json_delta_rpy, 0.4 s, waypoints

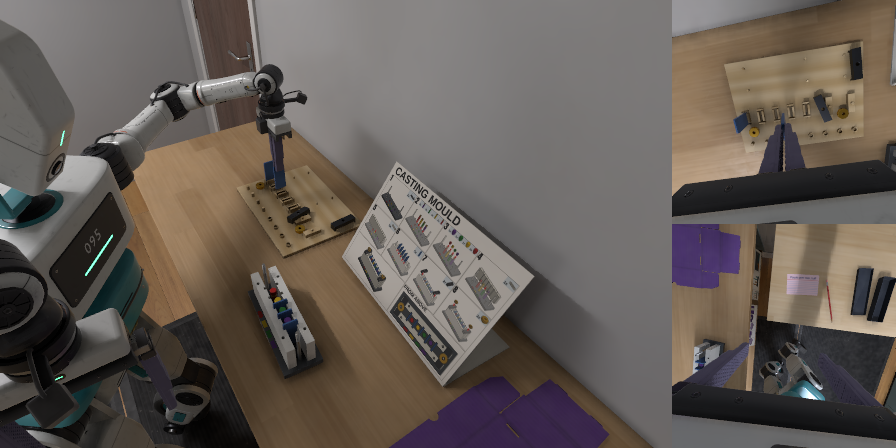R 319 -300 314, 0 0 -100, -82 -57 0, 128. L 373 519 139, 0 1 -100, 55 -83 0, 5. Base. Camera 599 -490 822, -4 74 -67, 100 6 0

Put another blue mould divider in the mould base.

{"right": {"position": {"x": 0.1, "y": 0.0, "z": -0.3}}, "left": {"position": {"x": 43.6, "y": -132.4, "z": 15.2}, "rotation": {"roll": -0.5, "pitch": 0.1, "yaw": -0.8}, "grip": 0.00}, "base": {"forward": 0.1, "left": 0.0, "turn_left": 0.0}}
